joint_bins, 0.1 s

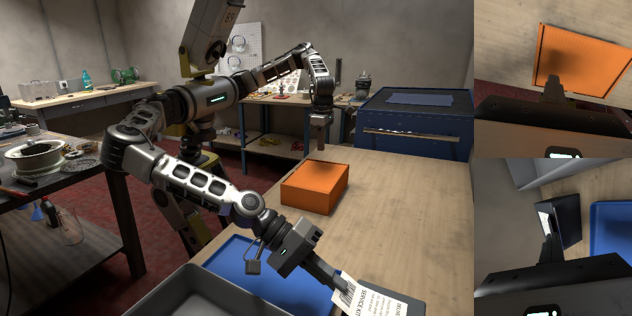R joints 90 60 -113 79 -148 17 -20, 656 -404 99, 87 1 -50, -50 0 -87, 0. L joints 118 31 -120 100 -68 72 -120, 446 131 147, 0 0 -100, 1 -100 0, 0. Torso joints 369. Base. Camera 743 -816 508, -53 76 -37, 83 55 -6

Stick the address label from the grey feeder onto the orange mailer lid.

151 130 109 134 155 123 107 0 128 128 128 128 128 128 128 0 128 128 128 128
